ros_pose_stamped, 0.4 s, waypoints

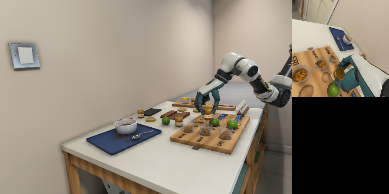R 525 -363 95, 0 -1 -100, 75 -66 0, 27, tips 15 25 124, 24 67 126, 6 67 124, -10 43 55, -22 42 50. Base. Camera 1140 135 316, -52 -83 -18, -84 54 -7
pose: {position: {x: 0.5248, y: -0.3627, z: 0.0954}, orientation: {x: 0.911, y: 0.413, z: -0.003, w: 0.002}}
gripper: {position: 0.0273}
thumb: {thumb_x: 0.0148, thumb_y: 0.0249, thumb_z: 0.1239}
index: {index_x: 0.0245, index_y: 0.0673, index_z: 0.1259}
middle: {middle_x: 0.0061, middle_y: 0.0672, middle_z: 0.1245}
ring: {ring_x: -0.0100, ring_y: 0.0434, ring_z: 0.0555}
little: {little_x: -0.0220, little_y: 0.0417, little_z: 0.0504}
base: {forward: 0.0000, left: 0.0000, turn_left: 0.000}

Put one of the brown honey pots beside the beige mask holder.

pose: {position: {x: 0.5303, y: -0.3443, z: 0.0647}, orientation: {x: 0.909, y: 0.418, z: -0.002, w: 0.002}}
gripper: {position: 0.0124}
thumb: {thumb_x: 0.0176, thumb_y: 0.0451, thumb_z: 0.1186}
index: {index_x: 0.0222, index_y: 0.0553, index_z: 0.1225}
middle: {middle_x: 0.0058, middle_y: 0.0598, middle_z: 0.1215}
ring: {ring_x: -0.0101, ring_y: 0.0437, ring_z: 0.0553}
little: {little_x: -0.0216, little_y: 0.0417, little_z: 0.0504}
base: {forward: 0.0003, left: 0.0000, turn_left: 0.000}
